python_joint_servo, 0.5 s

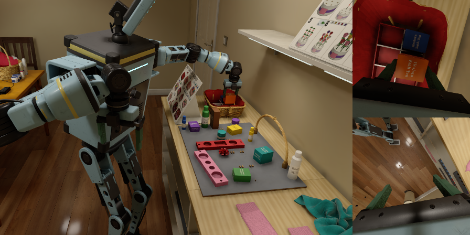R joints 97 82 -62 132 -75 107 -47, 297 -364 1140, 0 0 -100, 99 17 0, 110. L joints 98 75 -110 52 89 -73 -78, 353 763 925, -14 21 -97, 84 54 -1, 69. Torso joints 498. Base. Camera 746 -923 1576, -38 81 -44, 90 44 3
right.servo_j([1.699, 1.423, -1.082, 2.301, -1.303, 1.874, -0.822])
right.gripper.move(0.110)
left.servo_j([1.711, 1.312, -1.923, 0.907, 1.557, -1.278, -1.364])
left.gripper.move(0.069)
torso.move(0.498)
base.move(0.000, 0.000, 0.000)

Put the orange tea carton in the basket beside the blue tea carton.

right.servo_j([1.693, 1.422, -1.087, 2.299, -1.307, 1.872, -0.823])
left.servo_j([1.706, 1.290, -1.983, 0.885, 1.598, -1.232, -1.364])
left.gripper.move(0.067)
torso.move(0.499)
